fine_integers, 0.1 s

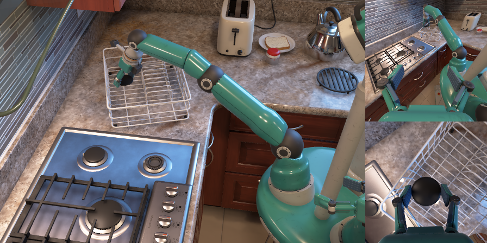R 334 -801 1070, 10 -39 -91, -97 -25 0, 66. L 296 107 1291, 5 -94 -35, -99 0 -15, 96. Camera 927 400 2058, -43 -60 -68, -81 59 0
33362,-80149,106962,22520,-17435,4777,6631,29616,10652,129111,14174,-15754,11524,9599

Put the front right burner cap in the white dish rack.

33391,-80146,105745,22520,-17427,4796,5686,29615,10682,129107,14171,-15754,11527,9600
